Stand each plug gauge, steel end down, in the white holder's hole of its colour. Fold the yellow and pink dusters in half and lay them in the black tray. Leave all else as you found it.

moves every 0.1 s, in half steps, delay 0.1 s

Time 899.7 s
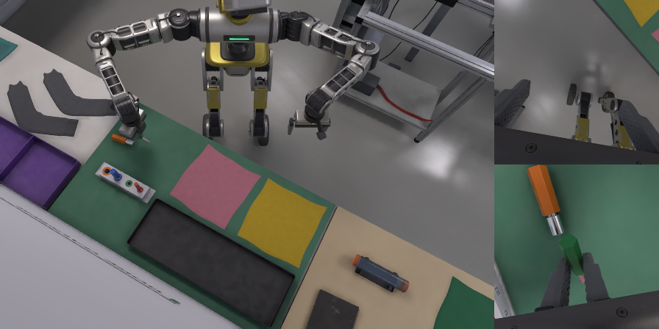C568 R407827412492600503534500594017e381773476 L568798404500600500400500499110e616754457

R491488456508472526500e526494442
R491490454506474526500e529494448
R491488454504474526500e527490454
R491488456502472528500
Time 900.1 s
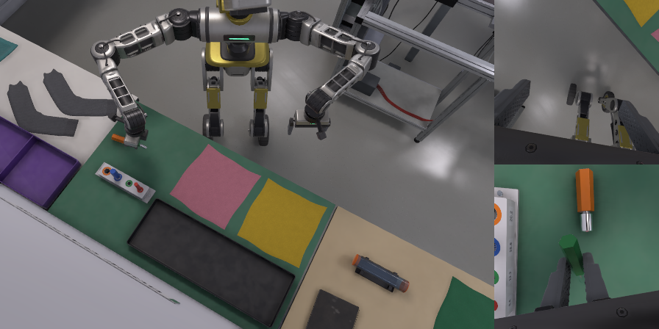C568 R405825404475597505516500599017e386771467 L568798404500600500400500499110e616754457

R491488454500472528500
R491490454500472526500
R491490452500474526500
R493490452498474526500
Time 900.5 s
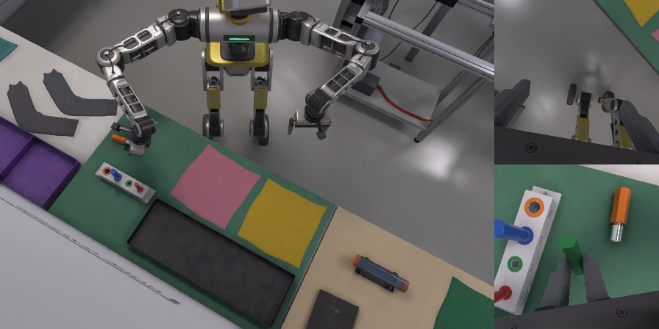C568 R403822394455590498495500600017e391770459 L568798404500600500400500499110e616754457

R493490452496472526500
R493490452494472526500
R493490450494472526500
R495490450492472527500
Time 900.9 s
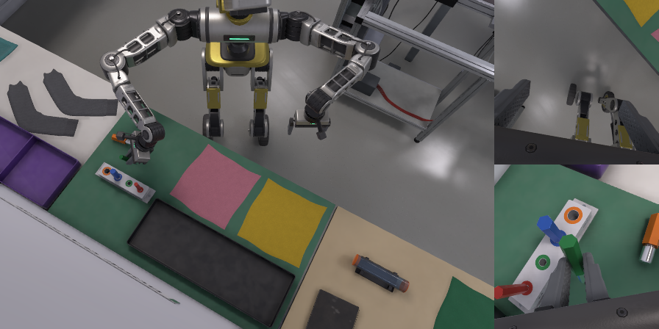C568 R401820382439577483473500596017e397769452 L568798404500600500400500499110e616754457

R495490450490472525500
R495492452490472525500
R495494452490474525500
R497502460487474523500
